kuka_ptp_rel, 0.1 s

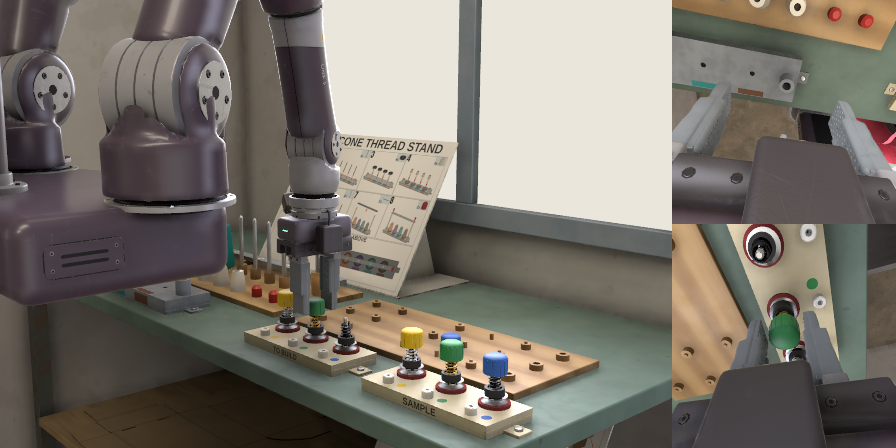R joints -27 29 37 96 0 18 122, 373 -27 71, -1 0 -100, -100 9 0, 36. L joints 20 15 27 103 0 35 -20, 396 311 190, 0 0 -100, 0 -100 0, 94. Torso joints 747. Base. Camera -360 -944 385, 63 75 -17, 76 -64 -1

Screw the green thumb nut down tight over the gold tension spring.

R: PTP_REL {A1 0.12, A2 0.21, A3 -0.17, A4 -0.25, A5 0.57, A6 0.55, A7 -13.57}
